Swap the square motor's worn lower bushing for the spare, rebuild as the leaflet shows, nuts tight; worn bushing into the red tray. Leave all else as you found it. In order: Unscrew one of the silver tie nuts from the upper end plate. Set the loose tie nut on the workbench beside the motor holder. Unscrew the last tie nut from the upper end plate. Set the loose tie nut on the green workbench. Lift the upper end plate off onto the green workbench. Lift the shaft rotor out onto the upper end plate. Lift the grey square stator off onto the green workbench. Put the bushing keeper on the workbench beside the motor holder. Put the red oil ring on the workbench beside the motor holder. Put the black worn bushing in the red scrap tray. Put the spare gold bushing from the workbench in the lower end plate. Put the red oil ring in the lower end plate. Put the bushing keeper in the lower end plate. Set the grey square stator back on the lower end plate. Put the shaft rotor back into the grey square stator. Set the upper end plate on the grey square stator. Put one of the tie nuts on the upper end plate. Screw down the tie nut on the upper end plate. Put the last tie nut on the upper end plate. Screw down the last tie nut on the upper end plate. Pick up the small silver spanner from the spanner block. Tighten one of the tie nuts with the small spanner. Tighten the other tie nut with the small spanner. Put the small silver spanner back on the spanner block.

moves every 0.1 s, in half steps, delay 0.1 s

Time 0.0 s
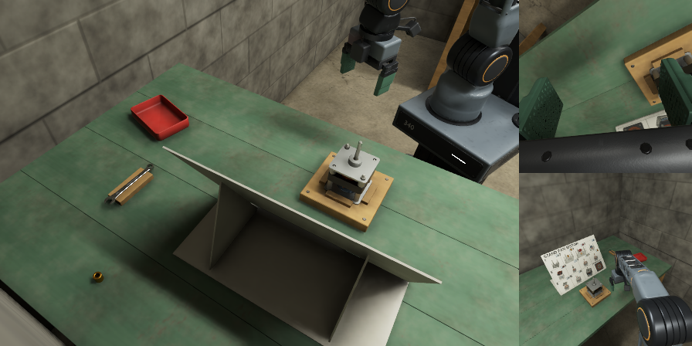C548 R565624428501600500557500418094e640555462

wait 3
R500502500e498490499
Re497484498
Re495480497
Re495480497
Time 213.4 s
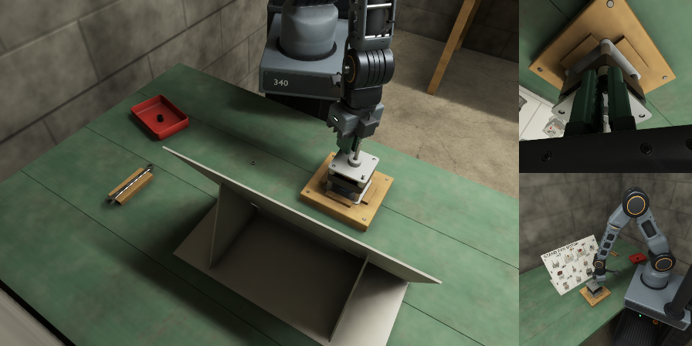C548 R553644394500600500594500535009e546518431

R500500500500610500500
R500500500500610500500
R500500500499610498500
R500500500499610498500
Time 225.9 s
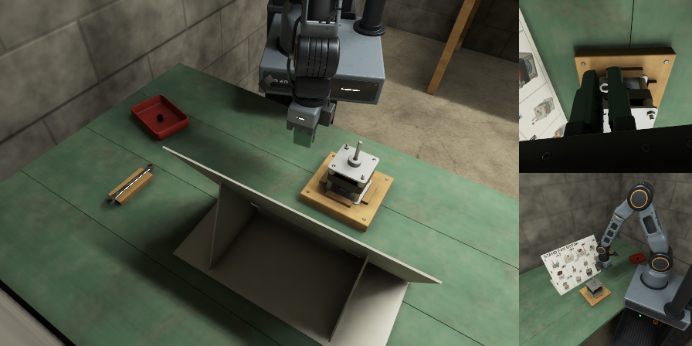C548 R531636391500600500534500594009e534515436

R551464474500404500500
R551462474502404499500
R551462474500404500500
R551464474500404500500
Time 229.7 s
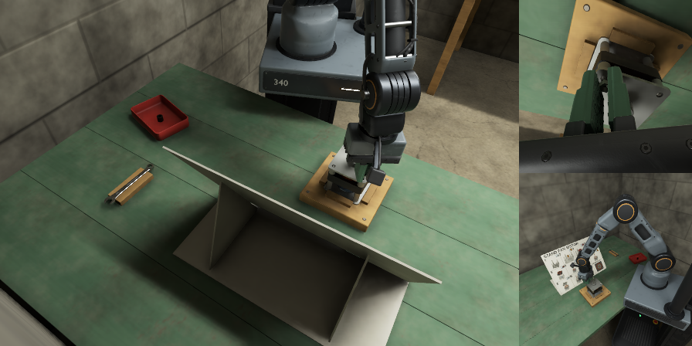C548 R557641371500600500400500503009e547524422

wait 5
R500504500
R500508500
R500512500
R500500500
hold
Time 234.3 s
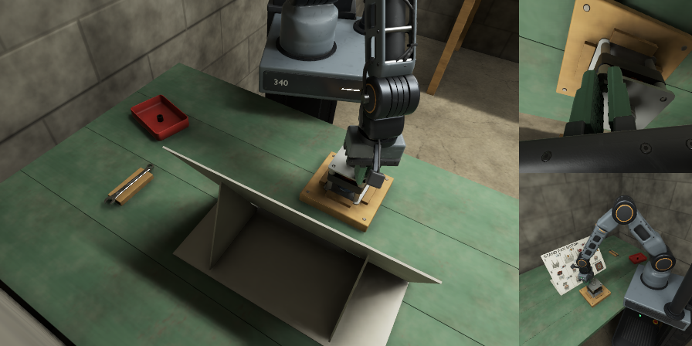C548 R558643371500600500400500503009e548525421

hold
hold
hold
hold
R499500498500548500500
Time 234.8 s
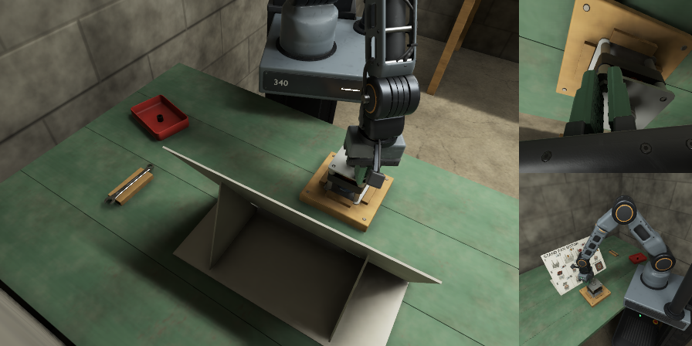C548 R558643371500600500400500503009e548525421

R498502499499596498500
R498502499499614498500
R498502499500614500500
R499502498500614500500
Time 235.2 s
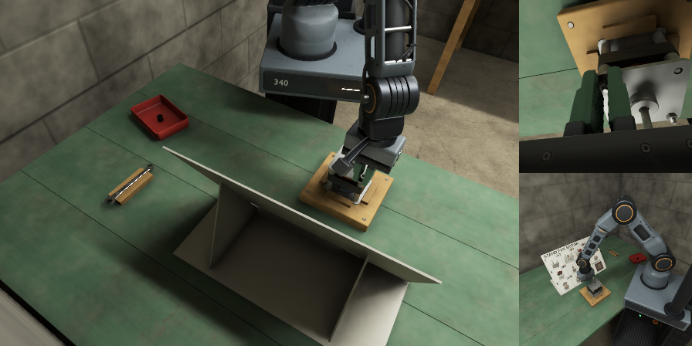C548 R558643371500600500425500566009e548525421

R498502499500614500500
R498502499499614498500
R498502499499616498500
R498502499500614500500
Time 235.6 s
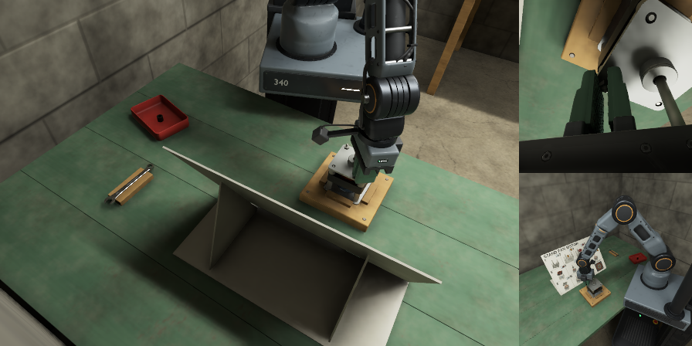C548 R558643371500600500502500600009e548525421

R498502501500614500500
R498502501499614498500
R498502501499614498500
R498502501500614500500
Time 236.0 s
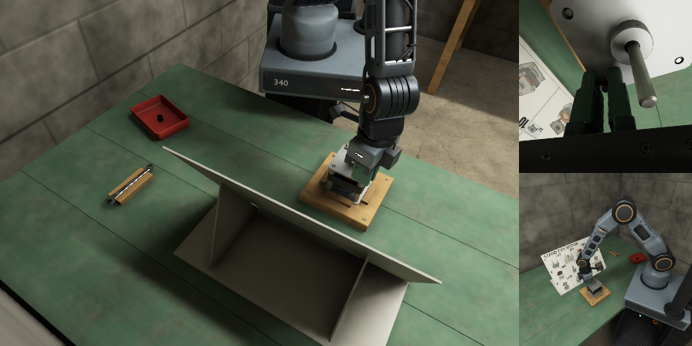C548 R558643371500600500578500563009e548525421

R498502501502614499500
R498502501501614498500
R498502501499614498500
R498502501500614500500
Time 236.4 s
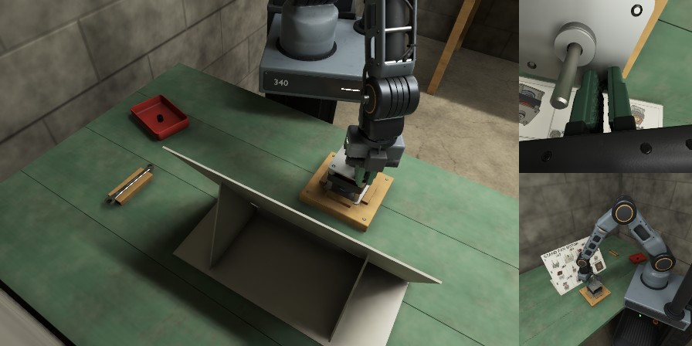C548 R558643371500600500598500481009e548525421

R498502501500614500500
R498502501499614498500
R500502500499614498500
R500502500499614498500
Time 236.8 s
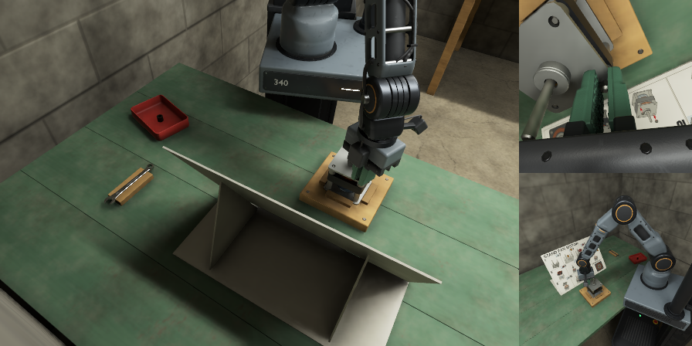C548 R558643371500600500548500412009e548525421

R500502500499614498500
R500502500499614498500
R499502498499606498500
R499502498499566498500
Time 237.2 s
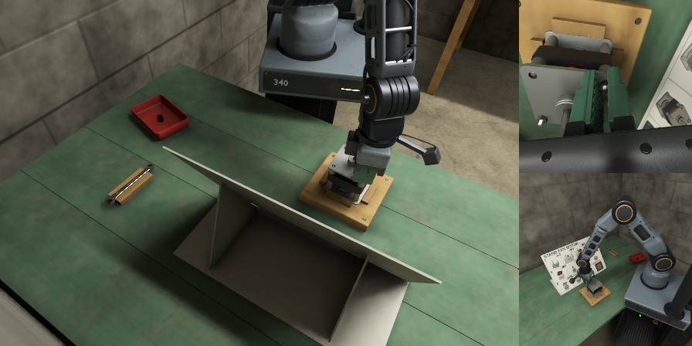C548 R558643371500600500465500406009e548525421

R499502498500524500500
R499502498500504500500
hold
R499502498500498500510
R499502498500498500507
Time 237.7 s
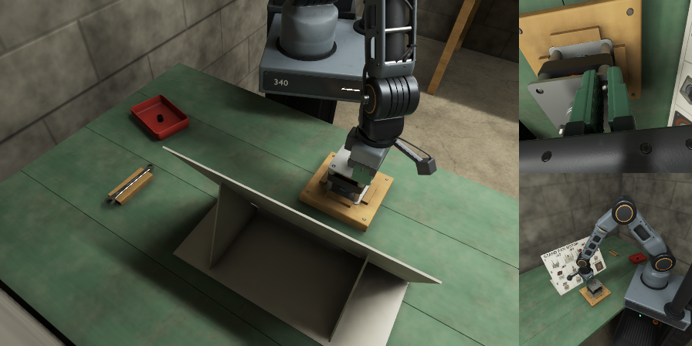C548 R558643371500600500447500415009e548526421

hold
R500500500500500500500
R501498502500492500500
R500500500500452500500
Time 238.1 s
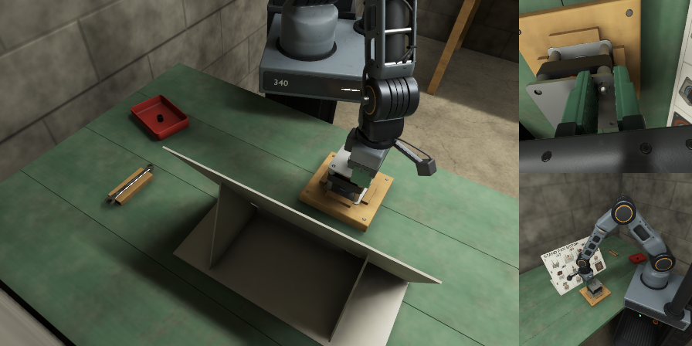C548 R558643371500600500447500415019e548526421

R500500500500408500500
R500500500500390500500
R500500500500386500500
R500500500500386500500
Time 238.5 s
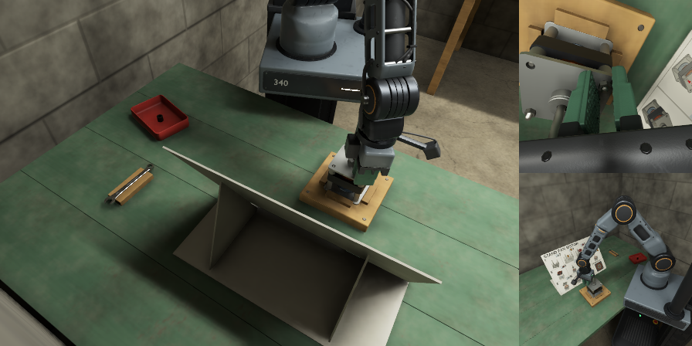C548 R558643371500600500503500400016e548526421

R498500501498386501500
R498500501498386501500
R500500500501386502500
R500500500501386502500
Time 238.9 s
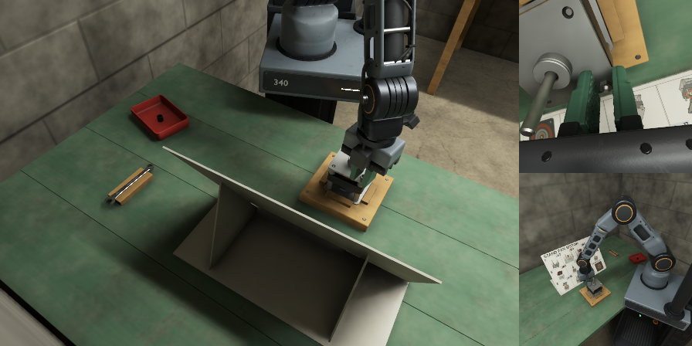C548 R557643371501600500578499437016e547525421

R500500500500386500500
R500500500500384500500
R500500500501386502500
R500500500501386502500
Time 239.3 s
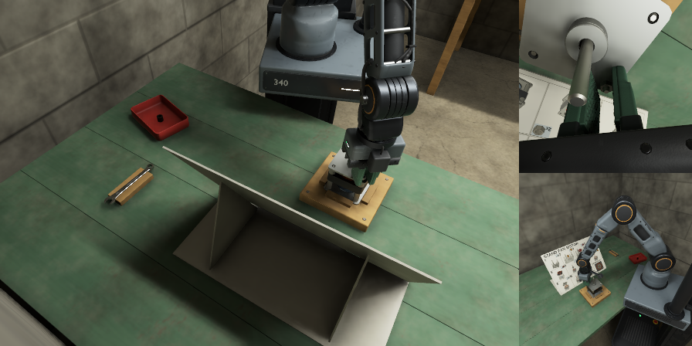C548 R557643371501600500598499520016e547526421

R500500500500386500500
R500500500500386500500
R500500500498386501500
R500500500498386501500
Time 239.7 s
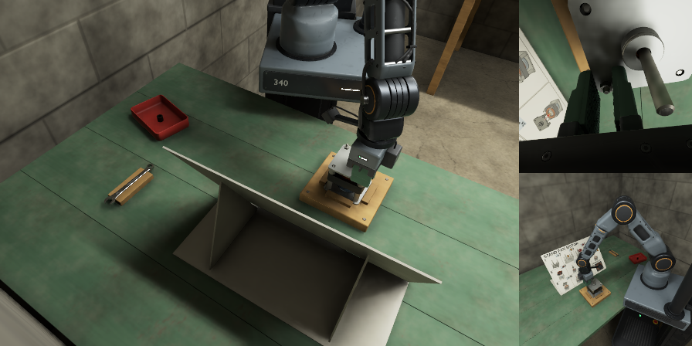C548 R557644371500600500548500588016e548526421

R500500500501386502500
R500500500501386502500
R500500500500386500500
R498500501500386500500
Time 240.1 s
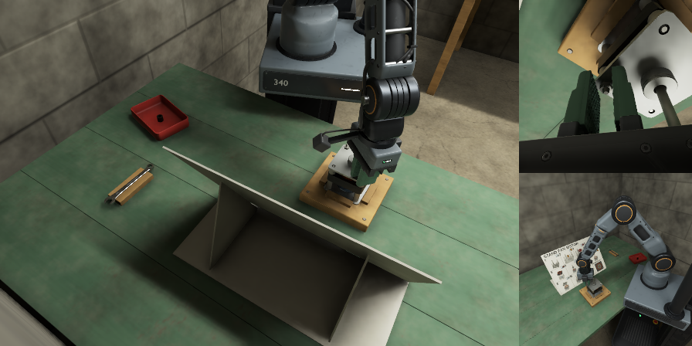C548 R558644371500600500463500593016e548526421

R500500500500386500500
R500500500500384500500
R500500500500392500484
R500500500498434501500
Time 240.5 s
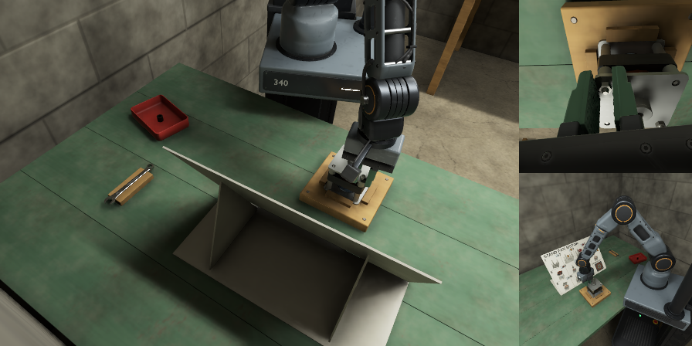C548 R558644371500600500405500532016e548526421

hold
R500498500500498500500
hold
hold
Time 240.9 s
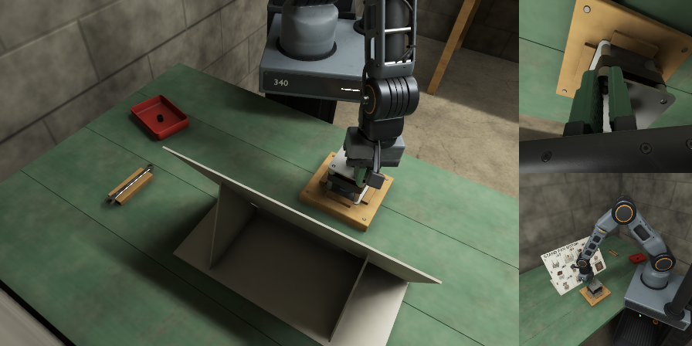C548 R558644371500600500400500503010e548526421

R498500501500508500500
R498500501500548500500
R498500501500592500500
R498500501500610500500
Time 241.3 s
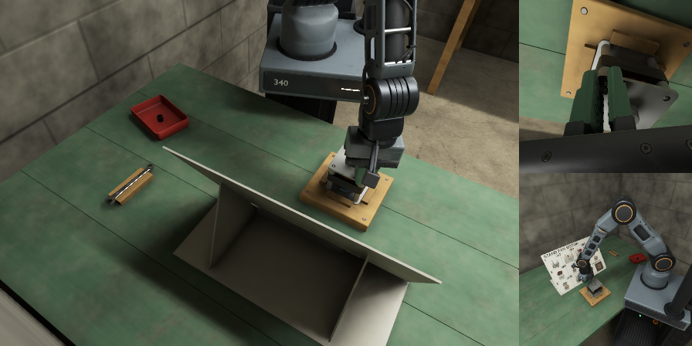C548 R558644371500600500402500519009e548526421

R500500500500612500500
R500500500499614498500
R500500500499614498500
R500500500499614498500
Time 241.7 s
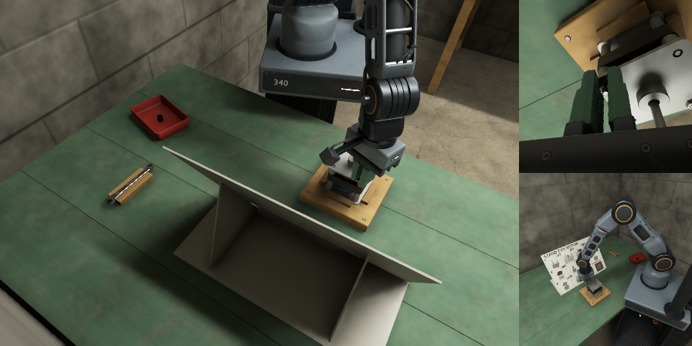C548 R558644371500600500450500586009e548526421

R500500500499614498500
R500500500499616498500
R500500500499614498500
R500500500499614498500
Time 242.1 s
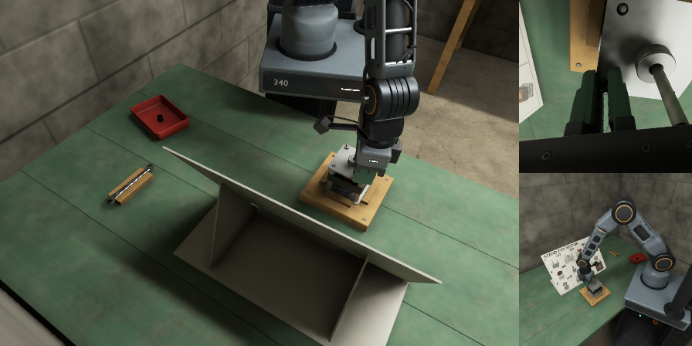C548 R558644371500600500534500594009e548526421

R499500498499614498500
R499500498499614498500
R499500498499614498500
R499500498499614498500
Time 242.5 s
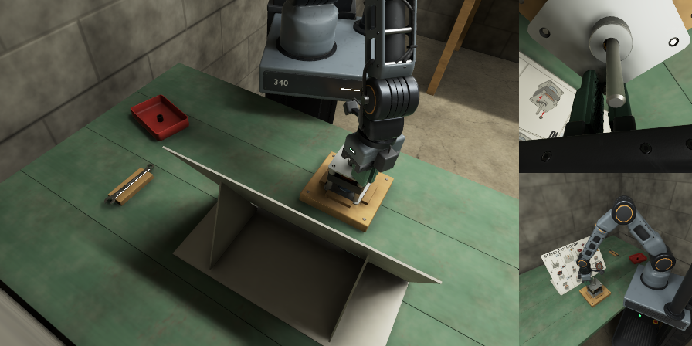C548 R558644371500600500594500535009e548526421

R499500498500614500500
R499500498500614500500
R498500499499616498500
R498500499499614498500
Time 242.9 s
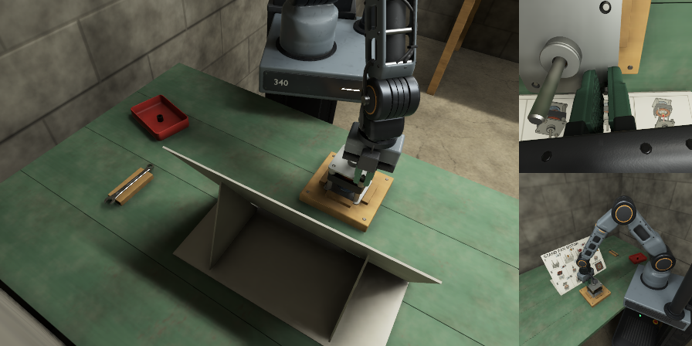C548 R558644371500600500587500450009e548526421

R498500499499614498500
R498500499500616500500
R498500499500614500500
R498500501500614500500
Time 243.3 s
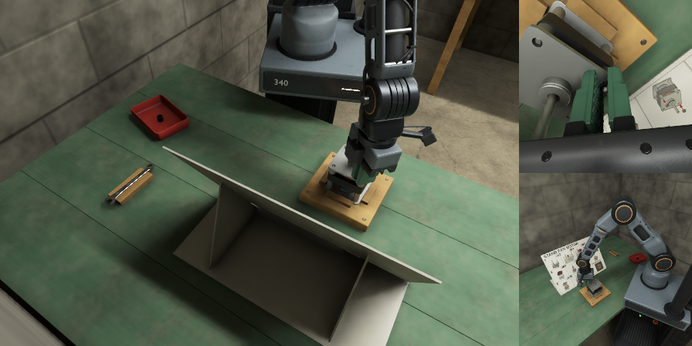C548 R558644371500600500518500402009e548526421

R498500501500606500500
R498500501500566500500
hold
R498500501500504500500
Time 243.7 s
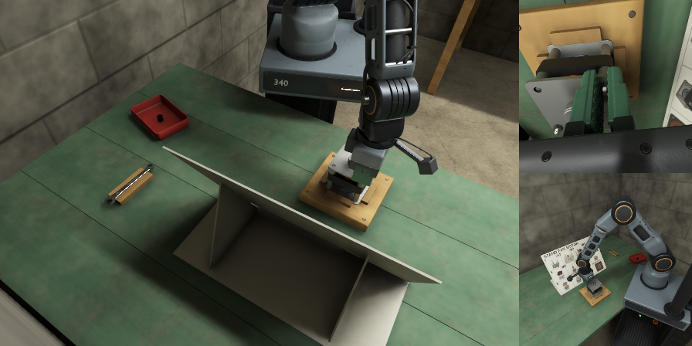C548 R558644371500600500449500414009e548526421

hold
hold
R498500501500498500510
R498500501500498500507
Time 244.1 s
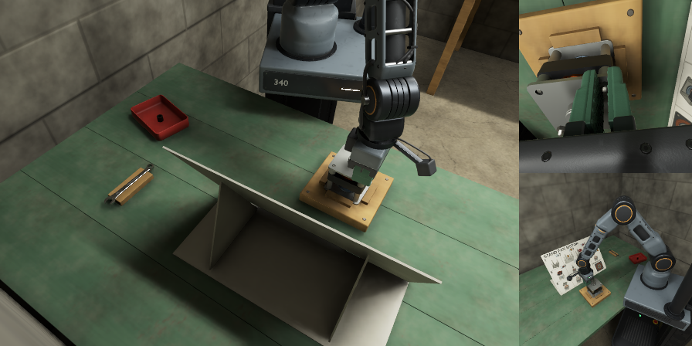C548 R558644371500600500447500415009e548526421

hold
hold
R500500500498492501500
R500500500498452501500
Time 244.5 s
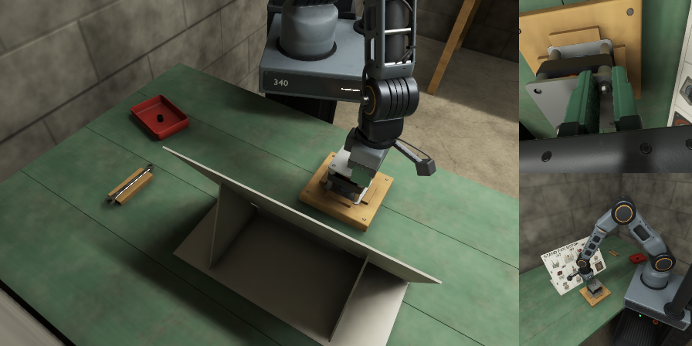C548 R557644371500600500448500415016e548526421

R500500500500408500500
R500500500500388500500
R500500500500386500500
R500500500501386502500
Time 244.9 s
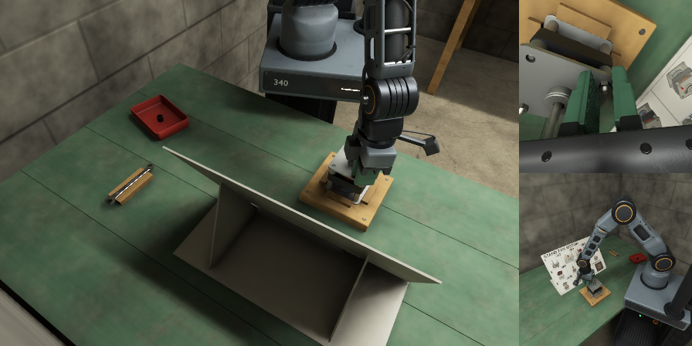C548 R558644371500600500514500401016e548526421

R500500500501386502500
R500500500500386500500
R500500500500386500500
R500500500500386500500
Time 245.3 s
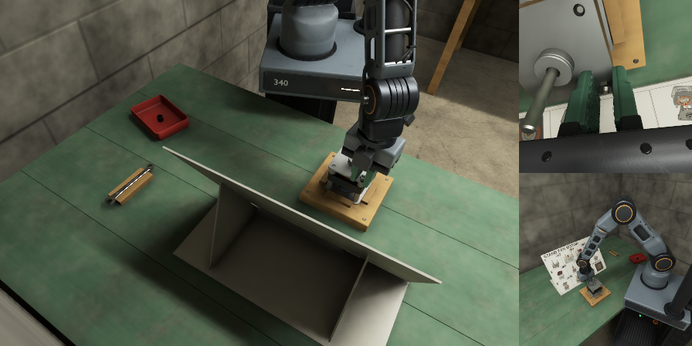C548 R558644371500600500585500447016e548526421

R500500500501384502500
R500500500501386502500
R500500500500386500500
R500500500500386500500
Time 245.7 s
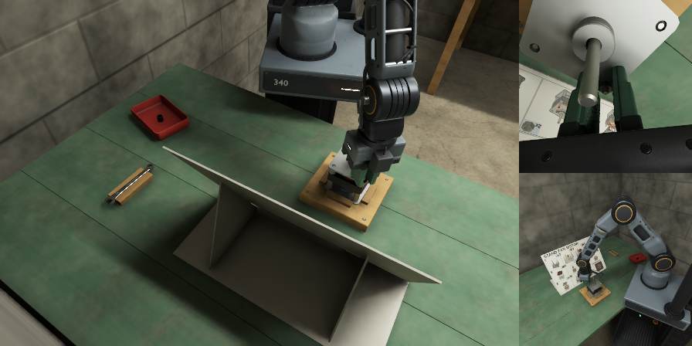C548 R558644371500600500595500531016e548526421

R498498501498386501500
R500498500498386501500
R500500500501386502500
R500500500501386502500
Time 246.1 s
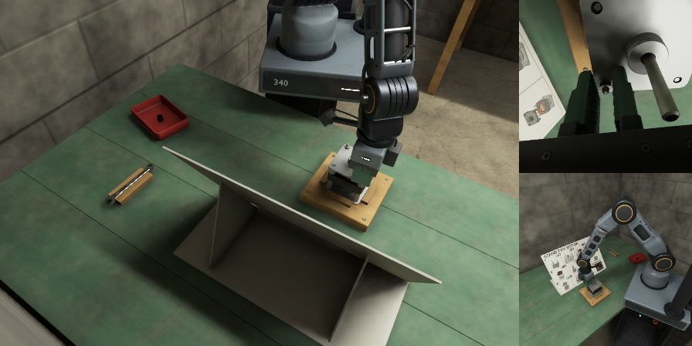C548 R558643371500600500538500593016e548525421

R500500500500386500500
R500500500500386500500
R500500500501386502500
R500500500499386502500
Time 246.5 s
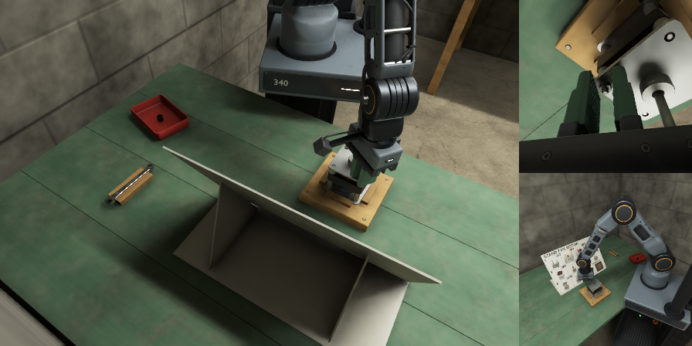C548 R558644371500600500453500588016e548526421

R500500500500386500500
R500500500500386500500
R499500498500396500484
R500500500500434500500
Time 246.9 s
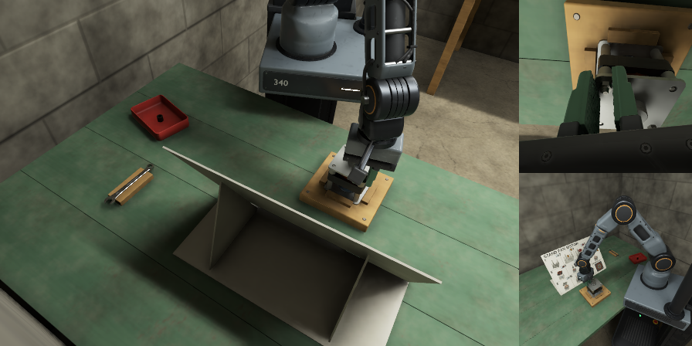C548 R558644371500600500402500522016e548526421

R500500500500478500500
hold
R500498500500500500500
hold
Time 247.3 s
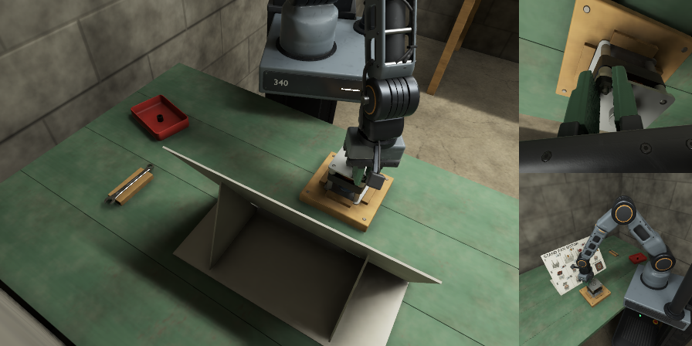C548 R558644371500600500400500503016e548526421

hold
hold
hold
hold
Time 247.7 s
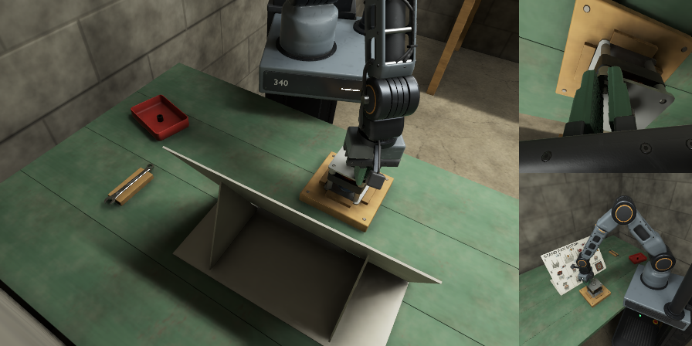C548 R558643371500600500400500503009e548526421

R500500500500508500500
R500500500500546500500
R500500500500588500500
R500500500500606500500
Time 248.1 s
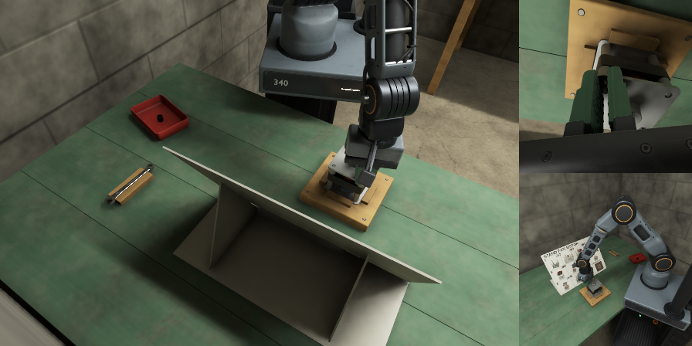C548 R558643371500600500404500527009e548526421

R500500500499608498500
R500500500499610498500
R500500500499610498500
R500500500499610498500
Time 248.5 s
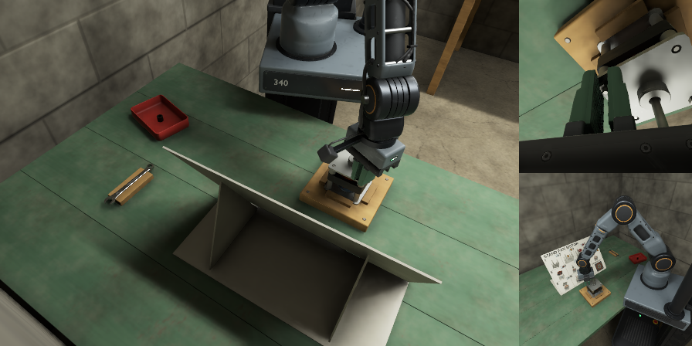C548 R558643371500600500455500589009e548526421

R500500500499610498500
R500500500500610500500
R500500500500610500500
R500500500499610498500
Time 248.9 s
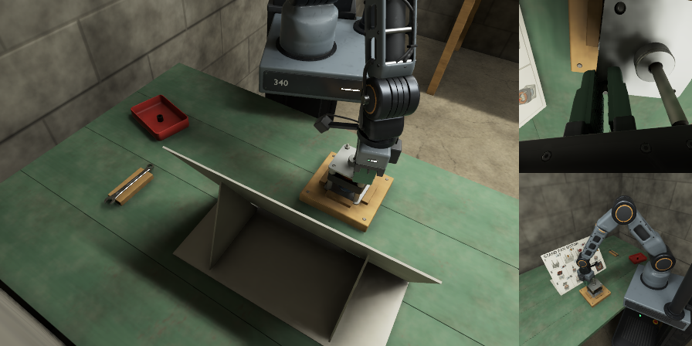C548 R558644371500600500536500593009e548526421

R500500500499610498500
R500500500499610498500
R499500498499610498500
R499500498499610498500
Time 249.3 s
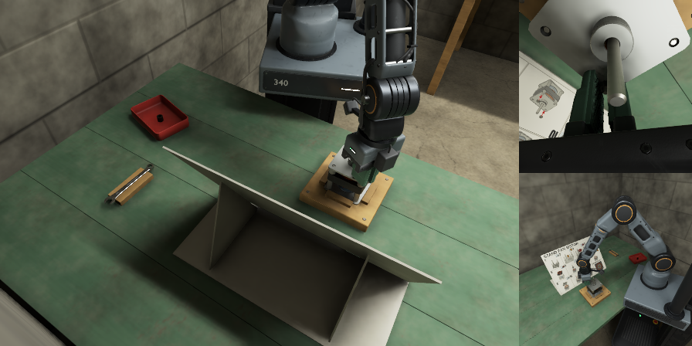C548 R558644371500600500594500535009e548526421

R499500498499610498500
R499500498499608498500
R499500498499610498500
R499500498499612498500
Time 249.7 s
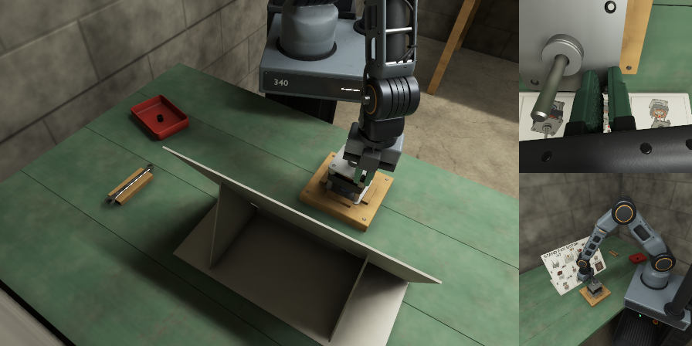C548 R558644371500600500589500454009e548526421

R499500498499602498500
R499500498499562498500
R499500498499522498500
hold
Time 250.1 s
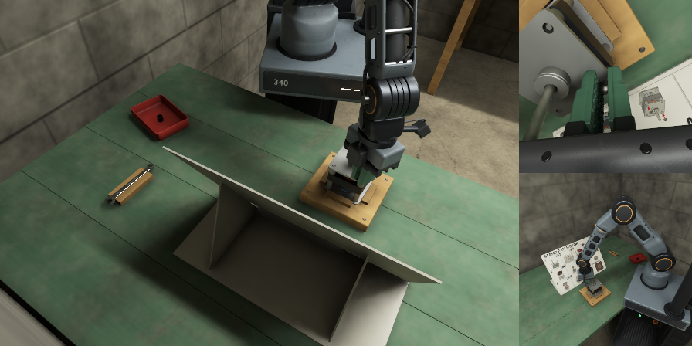C548 R558644371500600500548500412009e548526421

hold
R498500499500498500510
R498500499500498500507
hold
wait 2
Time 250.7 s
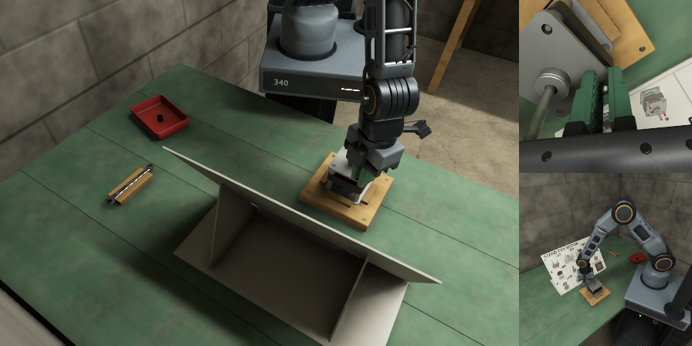C548 R558644371500600500547500412015e548526421

hold
R502500501500492500500
R501500502498454501500
R500500500498412501500
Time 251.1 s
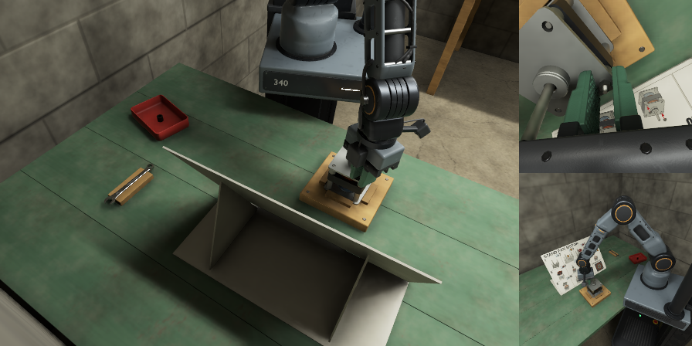C548 R558644371500600500553500415016e548526421

R500500500501392502500
R500500500501390502500
R500500500500390500500
R500500500500390500500
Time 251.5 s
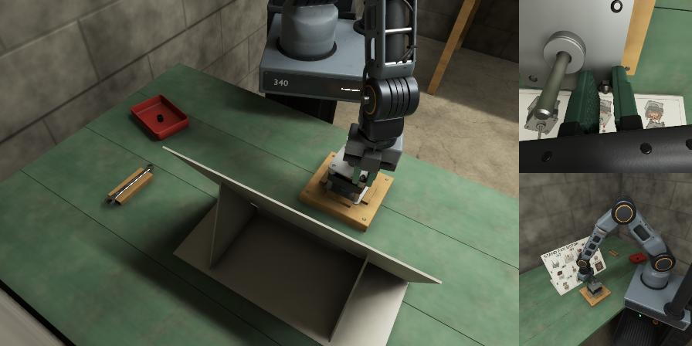C548 R558644371500600500598500480016e548526421

R500500500501390502500
R500500500501390502500
R500500500500390500500
R500500500500390500500
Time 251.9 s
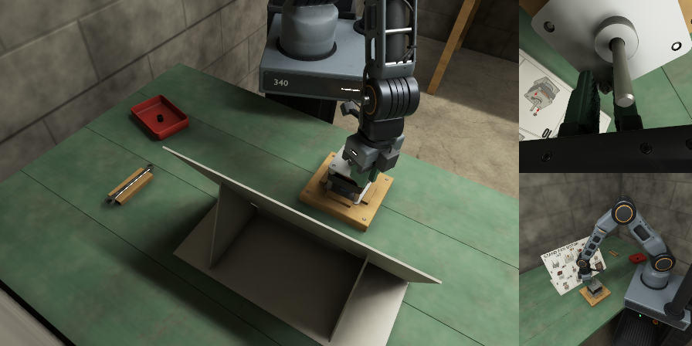C548 R558644371500600500580500559016e548526421

R500500500501392502500
R500500500501392502500
R500498500500390500500
R500498500500390500500
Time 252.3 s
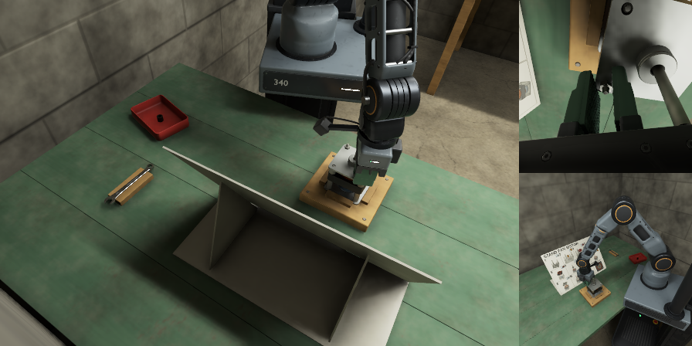C548 R558644371500600500510500600016e548526421

R498500501500392500500
R500500500500390500500
R500500500498392501500
R500500500498392501500
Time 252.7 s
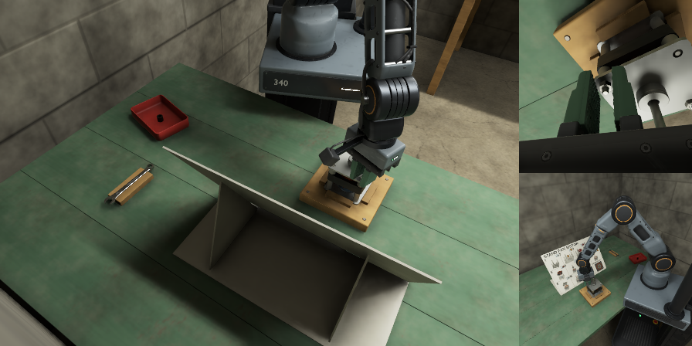C548 R558644371500600500433500574016e548526421

R500500500501390502500
R500500500501398502484
R500500500500436500500
hold
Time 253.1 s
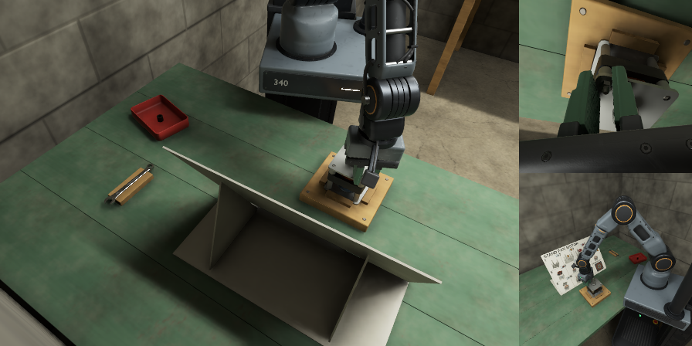C548 R558644371500600500400500507016e548526421

hold
hold
hold
R500500500500508500500
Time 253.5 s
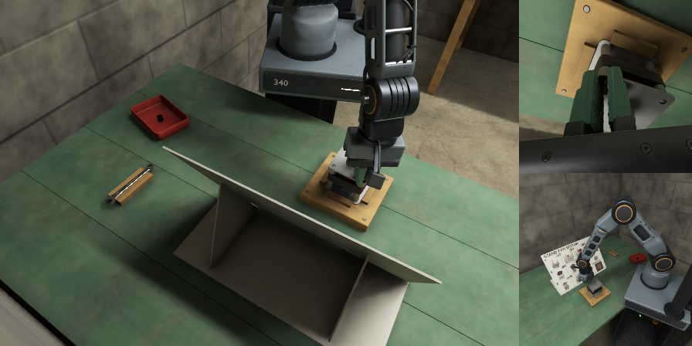C548 R558644371500600500400500503009e548526421

R500500500500546500500
R500500500500588500500
R500500500499608498500
R500500500499610498500
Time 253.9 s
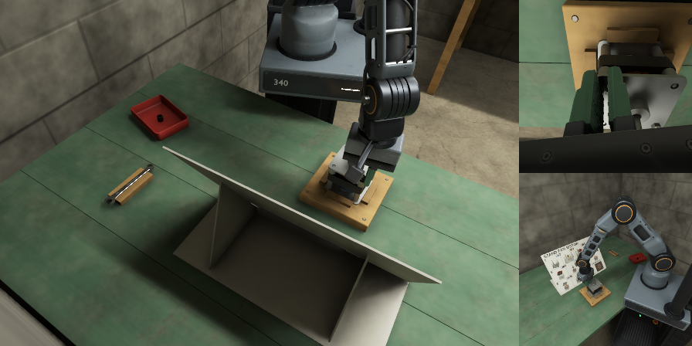C548 R558644371500600500411500546009e548526421

R500500500499610498500
R500500500499610498500
R500500500499610498500
R500500500499610498500
